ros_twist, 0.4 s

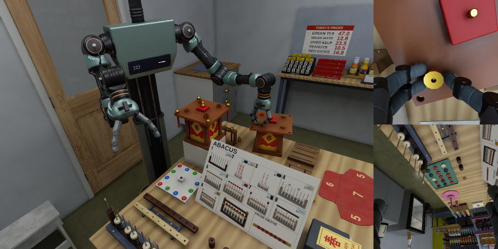R 541 -238 398, 56 0 -83, 0 100 0, 126, tips 0 -75 146, 12 74 147, -12 74 147. L 485 440 195, -1 0 -100, 97 26 0, 22, tips 0 19 145, 12 -20 147, -12 -20 147. Base. Camera 1142 -350 795, -76 39 -52, 50 86 -8

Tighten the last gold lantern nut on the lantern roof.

right_twist: {linear: {x: 0.000, y: 0.000, z: 0.000}, angular: {x: 0.00, y: 0.00, z: 0.00}}
right_gripper: {position: 0.126}
right_thumb: {thumb_x: 0.000, thumb_y: 0.000, thumb_z: 0.000}
right_index: {index_x: 0.000, index_y: 0.000, index_z: 0.000}
right_middle: {middle_x: 0.000, middle_y: 0.000, middle_z: 0.000}
left_twist: {linear: {x: -0.001, y: 0.002, z: 0.000}, angular: {x: 0.01, y: -0.02, z: 0.24}}
left_gripper: {position: 0.031}
left_thumb: {thumb_x: 0.000, thumb_y: 0.005, thumb_z: 0.000}
left_index: {index_x: 0.000, index_y: -0.003, index_z: 0.000}
left_middle: {middle_x: 0.000, middle_y: -0.004, middle_z: 0.000}
cmd_vel: {linear: {x: 0.000, y: 0.000}, angular: {z: 0.000}}
